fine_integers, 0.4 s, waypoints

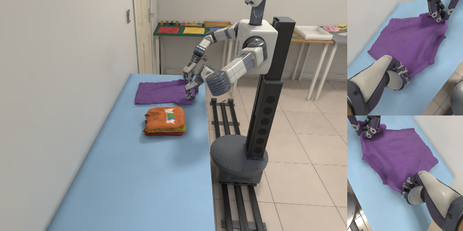R 414 -127 26, -13 -1 -99, 86 50 -12, 0, tips 16 45 122, 21 58 125, 4 55 124, -13 53 121, -27 55 109. L 393 114 25, -13 0 -99, -92 37 12, 1, tips 16 -40 123, 21 -56 125, 4 -56 125, -12 -52 122, -28 -54 109. Base. Camera 428 1546 816, 5 -83 -55, -100 -7 1
41380,-12664,2640,-15158,-26277,1149,0,1587,4489,12191,2140,5763,12544,365,5485,12417,-1250,5302,12137,-2748,5505,10924,39281,11435,2543,17024,-25094,-1039,69,1589,-4000,12306,2088,-5553,12484,379,-5586,12476,-1223,-5250,12155,-2806,-5449,10923,0,0,0

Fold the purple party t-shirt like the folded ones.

40906,-12881,2082,-15467,-26948,-911,2354,1501,2763,12441,2115,6645,12512,368,6610,12548,-1249,6525,12130,-2727,6760,10926,38770,11637,1963,17433,-25825,842,2326,1543,-2779,12431,2088,-6631,12576,381,-6604,12556,-1223,-6700,12123,-2800,-6864,10919,2,-2,0
